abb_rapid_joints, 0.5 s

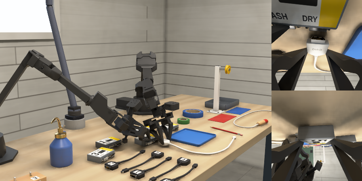R joints 44 36 94 87 32 -112, 409 13 32, 10 82 -56, -99 11 -1, 59. L joints 50 45 61 -22 57 55, 496 50 25, 43 -2 -90, 8 100 2, 39. Camera 1202 -1016 456, -62 77 -18, 78 63 0
T_ROB_R: MoveAbsJ [43.8,35.9,93.5,87.2,31.9,-112.1], vmax, fine, tool0;
T_ROB_R: g_MoveTo 59.4;
T_ROB_L: MoveAbsJ [50.1,45.5,61.4,-22.4,57.3,54.9], vmax, fine, tool0;
T_ROB_L: g_MoveTo 38.8;

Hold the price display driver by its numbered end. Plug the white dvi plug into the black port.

T_ROB_R: MoveAbsJ [43.7,35.9,93.5,87.3,31.9,-112.2], vmax, fine, tool0;
T_ROB_R: g_MoveTo 49.4;
T_ROB_L: MoveAbsJ [50.4,44.9,62.3,-22.6,57.0,55.4], vmax, fine, tool0;
T_ROB_L: g_MoveTo 28.8;
